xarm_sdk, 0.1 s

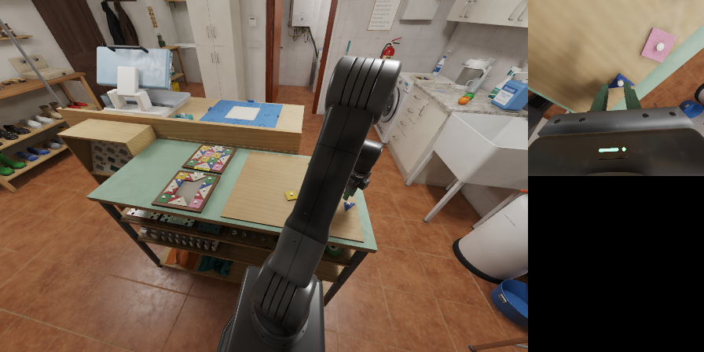R 506 -233 76, 0 0 -100, 71 -71 0, 28. Base. Head 11 42. Camera -86 15 666, 73 15 -67, 20 -98 0
arm.set_servo_cartesian([506.3, -232.9, 76.0, -179.8, -0.2, 45.1])
arm.set_gripper_position(217)
base.move(0.0, 0.0, 0.0)
head.move(11.3, 41.9)

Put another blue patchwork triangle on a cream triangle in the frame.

arm.set_servo_cartesian([505.9, -248.0, 62.3, -180.1, 0.1, 45.1])
